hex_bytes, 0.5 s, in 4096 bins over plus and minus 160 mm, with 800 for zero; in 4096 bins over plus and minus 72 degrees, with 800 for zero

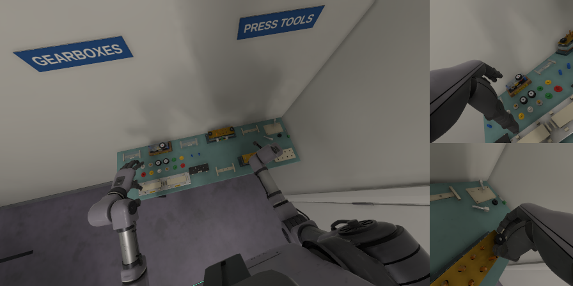R 324 850 270, 0 100 -1, 83 0 56, 26, tips 14 26 124, 22 68 125, 5 67 125, -12 42 57, -28 40 51. L -354 701 107, 1 97 23, 10 22 -97, 96, tips 15 12 123, 26 -105 124, 5 -106 125, -16 -106 122, -40 -102 103. Base. Camera 933, 0 93 36, 100 0 0

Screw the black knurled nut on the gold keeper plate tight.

7EC7EC8038077FF173B6D8008008008017FF80080081D8038017FD8227FD7F2821800800800800800800000800800800800800800800800800800800800800800800800800800
